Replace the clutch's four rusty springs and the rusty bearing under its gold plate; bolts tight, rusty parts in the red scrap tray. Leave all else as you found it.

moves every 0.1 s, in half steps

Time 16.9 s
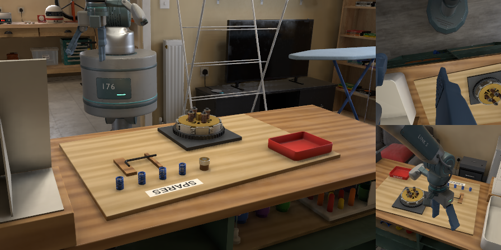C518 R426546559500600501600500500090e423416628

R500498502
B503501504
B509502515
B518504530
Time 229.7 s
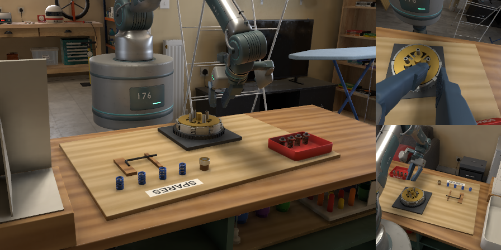C518 R524572526490571569599500514022e492468547

R447500533535580499500
R450502529532578496500
R461502523525562494500
R472500516516542492500
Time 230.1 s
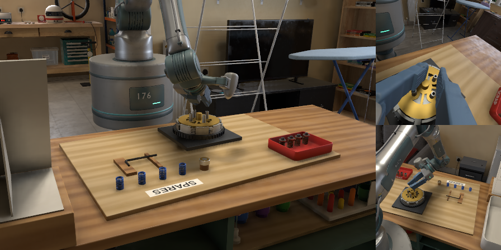C518 R513573532534553578592500460022e473465540

R488500508507520497500
R497500504502506499500
hold
hold
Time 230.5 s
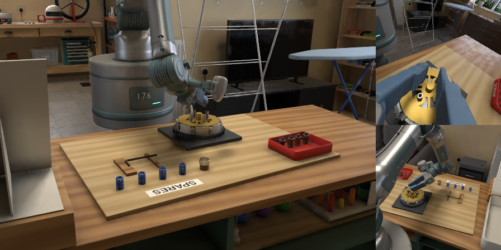C518 R512573532542550576587500451022e470465539

R502510503
R505524504
R505530504
R502530503
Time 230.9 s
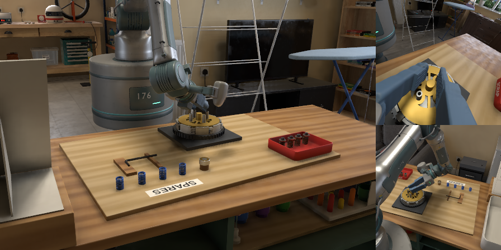C518 R512578533542550576587500452022e471468538

R500524504
R499518503
R499508503
hold
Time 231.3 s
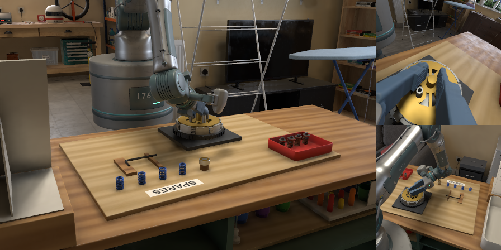C518 R512582533542550576587500452022e471471536

hold
R499498503500498500478
hold
hold
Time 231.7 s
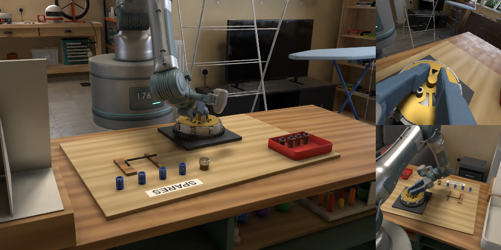C518 R512582533541550576588500452018e471471536

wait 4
R502498503
hold
hold
R502498503
hold
hold
R502490503
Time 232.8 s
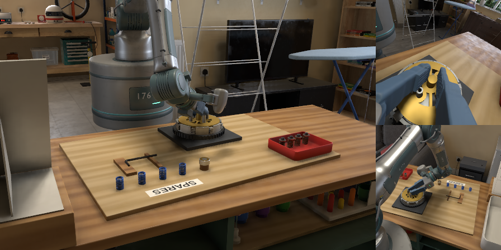C518 R512582533541550576588500452018e471471536

R502480503
R499468503
R499458503
R497454502
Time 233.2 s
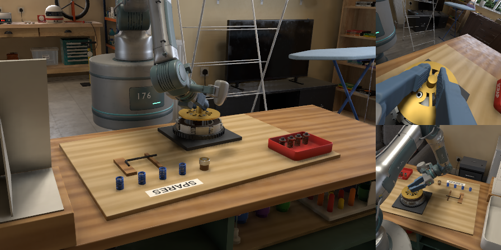C518 R513575533541550576588500452017e471467538

R487454498
R455468486
R423484477
R404496472
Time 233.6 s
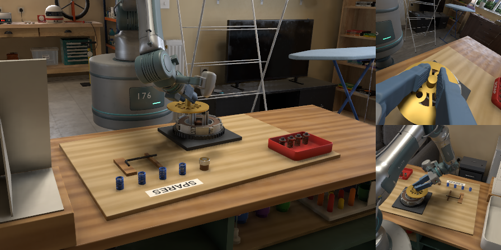C518 R501570529542550576588500452017e464463539

R400500469500500500500
R400502469
R398502470
R401508471
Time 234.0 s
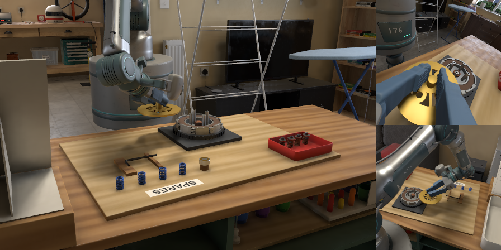C518 R478571522542550576588500452017e451465536

R412518474
R440538483
R468554493
R490564499
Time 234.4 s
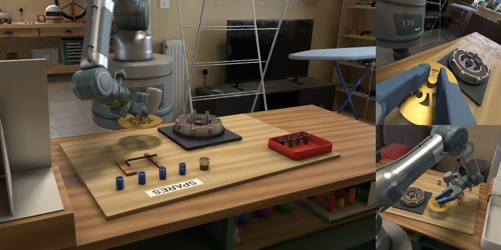C518 R467580518542550576588500452017e443474532

R498564501
R502558503
R502548503
R501532502
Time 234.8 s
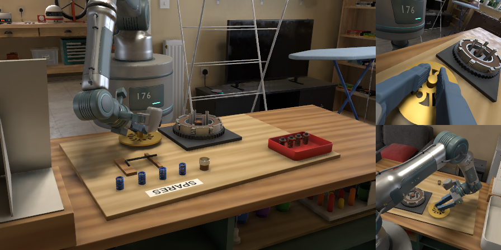C518 R467593518541550576588500452017e443484528

R499518503
R499506503
hold
hold
R501498502500500500510
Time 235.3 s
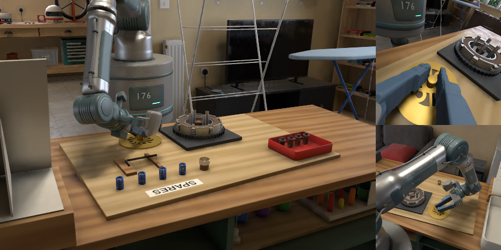C518 R467594518541550576588500452017e442486528

R501498502500500500508
hold
hold
hold
R504496502
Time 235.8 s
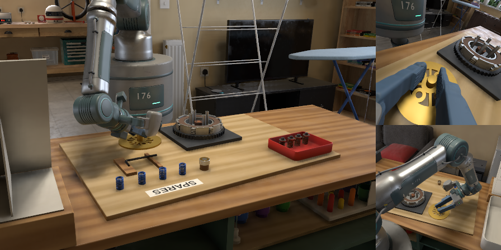C518 R467594518541550576588500452026e442487528

R505496502
hold
hold
hold
R501476502
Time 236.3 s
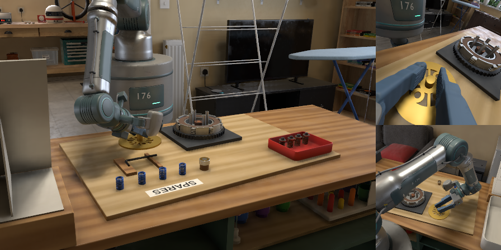C518 R467594518541550576588500452026e443487528

R506456503497498502503
R522448510482482508500
R539448517467462514500
R558442519453448514500
